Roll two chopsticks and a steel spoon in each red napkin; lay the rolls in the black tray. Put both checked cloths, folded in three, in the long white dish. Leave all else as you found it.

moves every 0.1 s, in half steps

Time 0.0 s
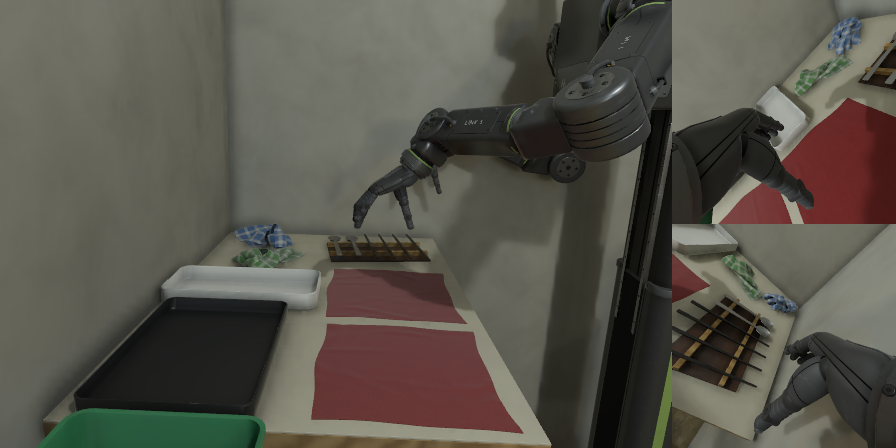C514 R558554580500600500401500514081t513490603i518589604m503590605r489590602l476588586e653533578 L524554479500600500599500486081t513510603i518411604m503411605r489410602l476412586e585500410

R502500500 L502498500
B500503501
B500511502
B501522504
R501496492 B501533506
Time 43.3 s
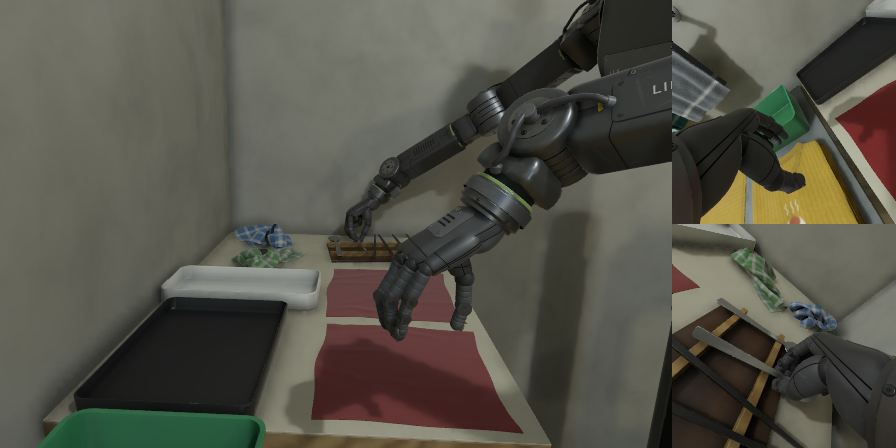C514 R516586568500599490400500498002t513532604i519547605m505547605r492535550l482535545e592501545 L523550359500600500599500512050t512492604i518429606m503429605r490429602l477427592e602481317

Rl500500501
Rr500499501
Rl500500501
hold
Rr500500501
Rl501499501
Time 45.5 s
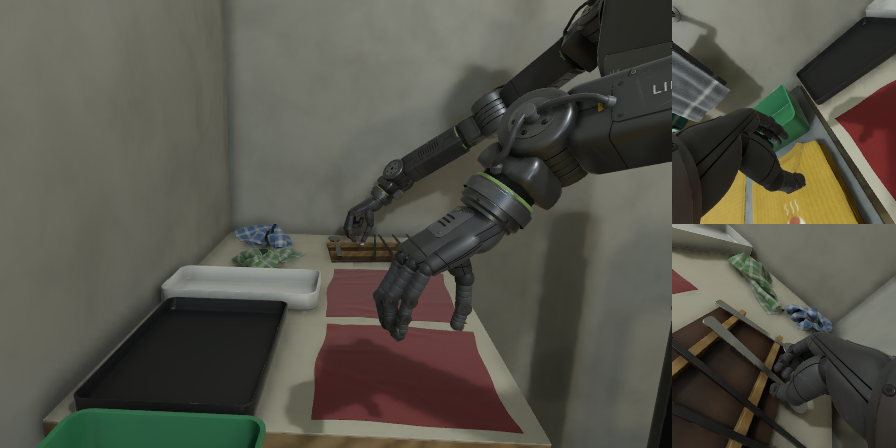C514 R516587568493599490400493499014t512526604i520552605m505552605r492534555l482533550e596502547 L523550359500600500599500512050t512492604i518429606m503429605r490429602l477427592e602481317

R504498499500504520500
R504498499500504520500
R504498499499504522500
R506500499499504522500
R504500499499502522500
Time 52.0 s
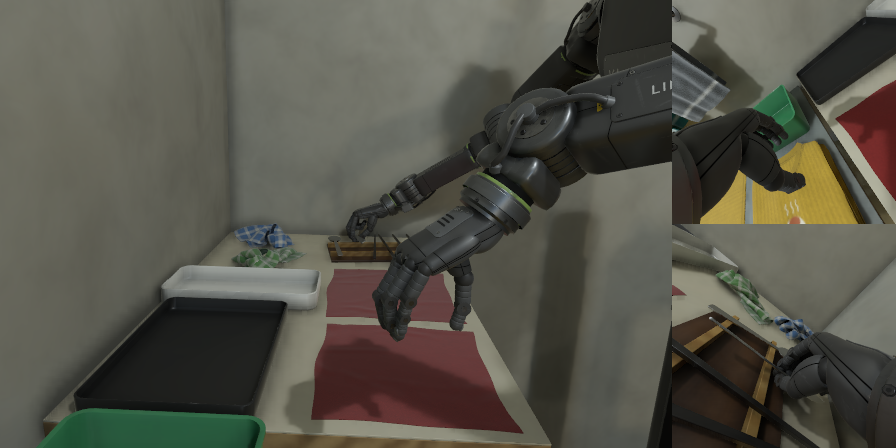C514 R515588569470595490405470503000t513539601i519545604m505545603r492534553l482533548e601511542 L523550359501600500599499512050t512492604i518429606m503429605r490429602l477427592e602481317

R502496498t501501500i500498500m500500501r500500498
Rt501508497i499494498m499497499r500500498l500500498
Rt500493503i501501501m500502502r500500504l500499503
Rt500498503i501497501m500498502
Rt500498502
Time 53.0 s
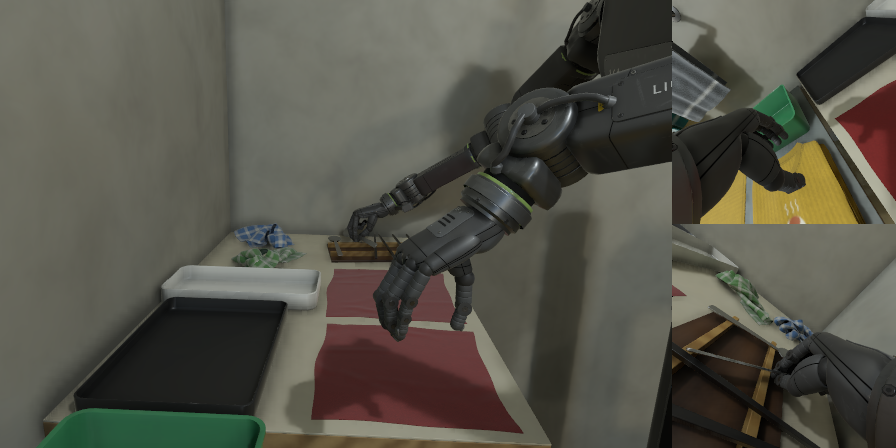C514 R515588569470595490405470503000t512540602i520541605m504542603r492534553l482533548e601511542 L523550359500600500599500512050t512492604i518429606m503429605r490429602l477427592e602481317

Rt504521488r500500498l501500498
Ri497488494r499500498
Rr499500498l501500498
Rr500500498l500500498
R502498500r500500498
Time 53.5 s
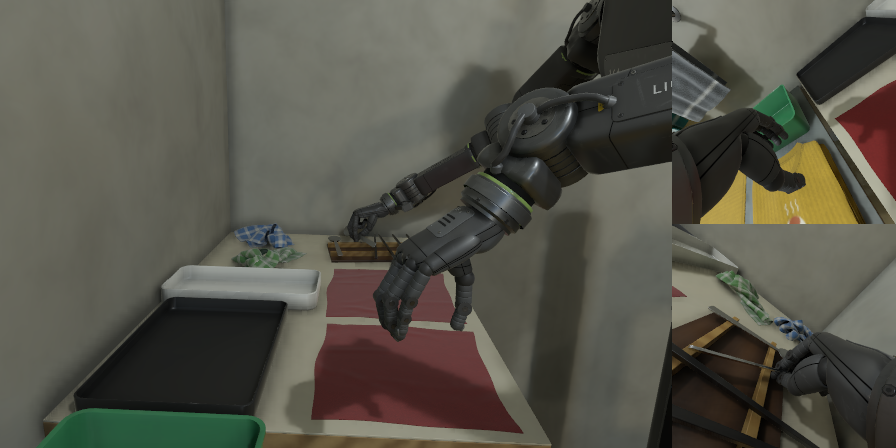C514 R515587568470595490405470503000t512542601i520540604m504542603r492534551l483533546e602511542 L523550359500600500599500512050t512492604i518429606m503429605r490429602l477427592e602481317

Rt504519489r500501498l500500498
Rr500501498
Rl500501499
Rr500501498
hold
Rl500501499
Rr500501499
R502496498
R502492498l500501500
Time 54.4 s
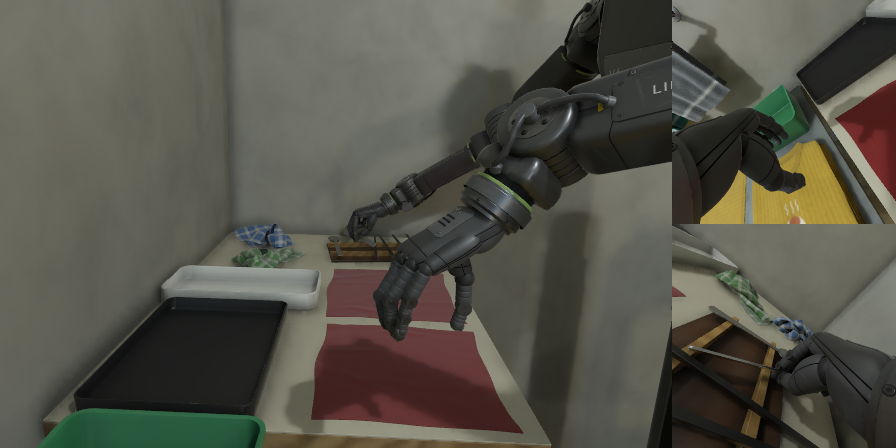C514 R515587568470595490405470503000t512542601i520540604m504542603r492536547l482534543e602510542 L523550359500600500599500512050t512492604i518429606m503429605r490429602l477427592e602481317

R502488500
R502484500
R504482500
R504482500m500490494
R502482498t504518490
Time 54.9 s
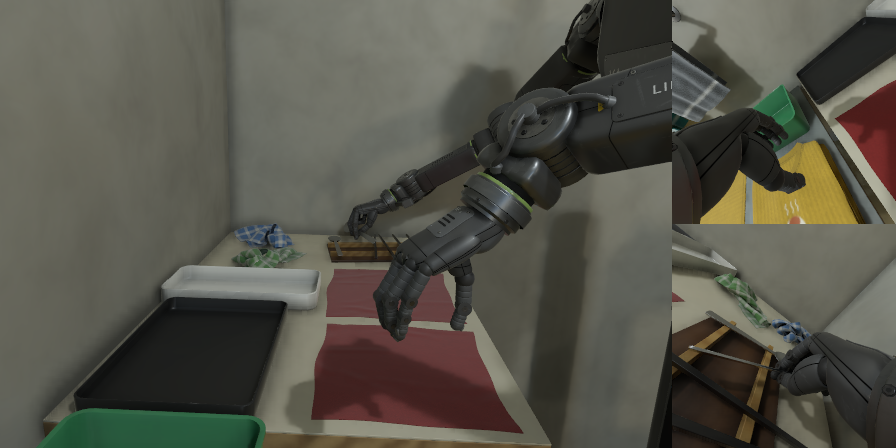C514 R515585569470595490405470503000t512542602i520540604m504542603r492536547l482535543e605509545 L523550359500600500599500512050t512492604i518429606m503429605r490429602l477427592e602481317

R502480500t504518490
R502482498i496488494m498490495
R502484498
R502488498
Rt503521488m498490494
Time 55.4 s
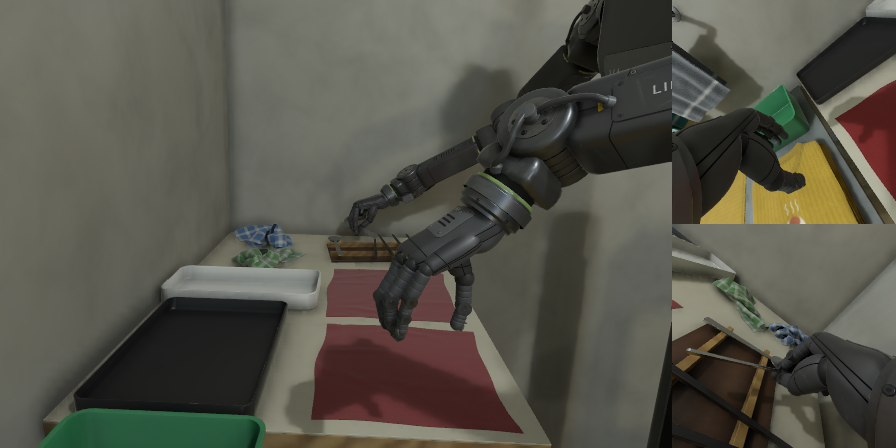C514 R515581568470595490405470503000t513542602i519541604m506542604r492536547l482535543e607507548 L523550359500600500599500512050t512492604i518429606m503429605r490429602l477427592e602481317

hold
hold
hold
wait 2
R503496494
R504494486
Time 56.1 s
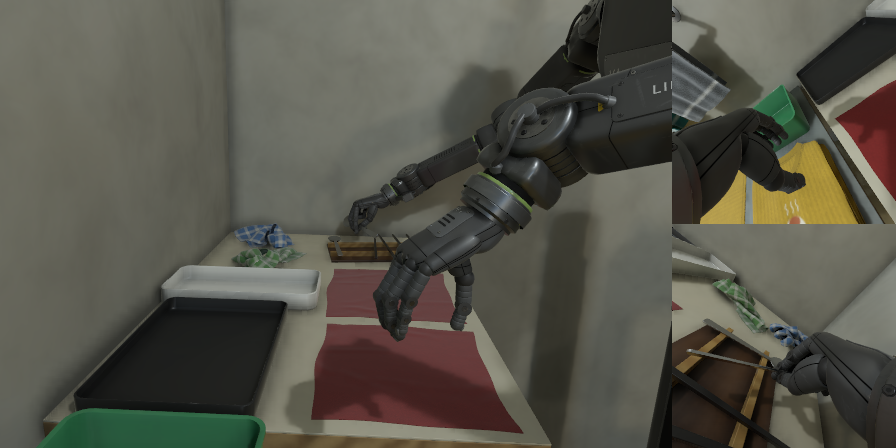C514 R515581568470595490405470503000t512542602i519541604m505542604r492536547l482535543e608507548 L523550359500600500599500512050t512492604i518429606m503429605r490429602l477427592e602481317

R503492478
R504492470
R507492461
R508490455
R511492445
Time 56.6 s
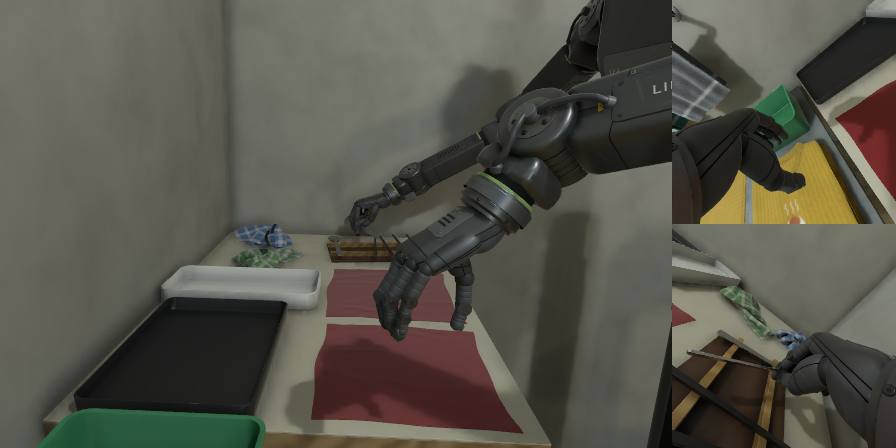C514 R516579561470595490405470503000t512542602i519541604m505542604r492536547l482535543e611505551 L523550359500600500599500512050t512492604i518429606m503429605r490429602l477427592e602481317

R514494437500502500500
R516498433500506500500
R518498432498508500500
R522500432498512498500e483456524
R526500433498516498500
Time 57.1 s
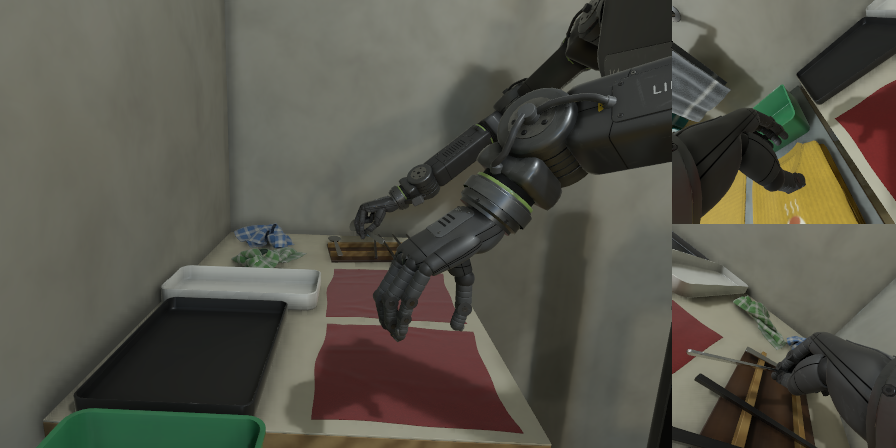C514 R519579547469595491405470508000t512542602i519541604m505542604r492536547l482535543e612498557 L523550359500600500599500512050t512492604i518429606m503429605r490429602l477427592e602481317

R530502435500520496500
R534502438500522496500
R534502436500524496500
R534502436500526496500
R532502435500526496500
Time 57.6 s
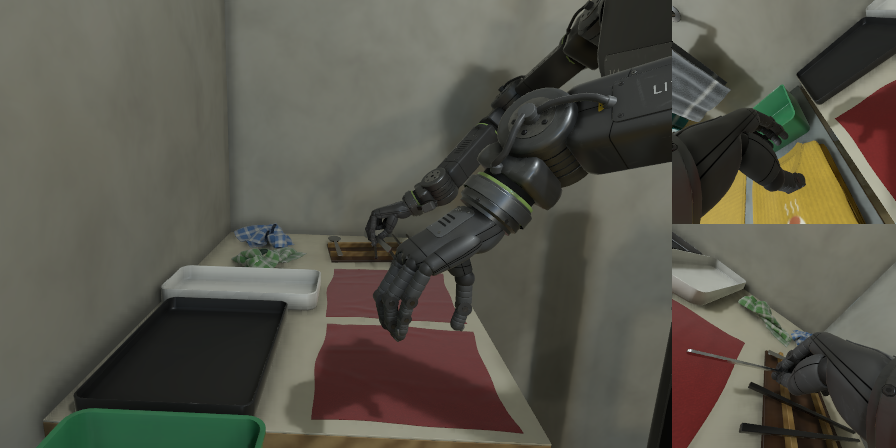C514 R525579535470595497407472523000t512542602i519541604m505542604r492536547l482535543e610495558 L523550359500600500599500512050t512492604i518429606m503429605r490429602l477427592e602481317

R530502435500526496500
R532504435500524496500
R532504435500524496500
R532504435500522498500t503520488
R530502437500522498500
